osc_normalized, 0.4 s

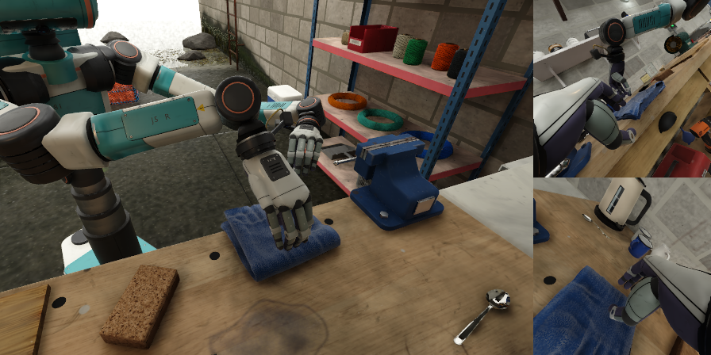R 770 -10 222, 11 1 -99, 91 -40 10, 42, tips 15 19 122, 21 76 123, 4 76 123, -12 77 120, -28 78 107. L 680 168 199, 24 -66 -71, -26 66 -71, 46, tips 15 -17 122, 21 -78 123, 4 -78 123, -13 -78 120, -28 -80 107. Camera 914 -319 566, -43 69 -58, 84 55 2

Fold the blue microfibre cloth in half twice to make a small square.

[-0.017, 0.009, -0.138, 0.000, 0.000, -0.001, 0.11, 0.000, 0.000, 0.000, 0.000, 0.000, 0.000, 0.000, 0.000, 0.000, 0.000, 0.000, 0.000, 0.000, 0.000, 0.000, 0.007, -0.006, -0.002, 0.000, 0.000, -0.001, 0.01, 0.000, 0.000, 0.000, 0.000, 0.000, 0.000, 0.000, 0.000, 0.000, 0.000, 0.000, 0.000, 0.000, 0.000, 0.000]
